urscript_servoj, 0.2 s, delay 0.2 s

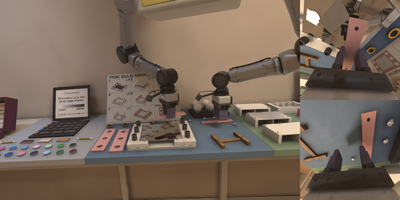R joints 25 30 -91 105 26 -76 -28, 226 -88 57, 0 0 -100, 92 39 0, 49. L joints 43 30 -129 121 19 -73 -107, 116 130 90, 0 0 -100, 73 68 -1, 30. Torso joints 647. Base. Camera -643 -123 361, 88 40 -24, 40 -92 -8
servoj([0.4434, 0.5235, -1.5966, 1.8315, 0.4487, -1.3250, -0.4962]) # right
rq_move(122) # right
servoj([0.7581, 0.5186, -2.2541, 2.1054, 0.3282, -1.2686, -1.8748]) # left
rq_move(174) # left
set_torso([0.647])
set_base([0.000, 0.000, 0.0000])

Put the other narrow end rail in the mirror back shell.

servoj([0.5067, 0.4460, -1.5615, 1.6946, 0.5344, -1.2961, -0.5727]) # right
servoj([0.7157, 0.6694, -2.2243, 2.1221, 0.2590, -1.2133, -2.3426]) # left
rq_move(255) # left
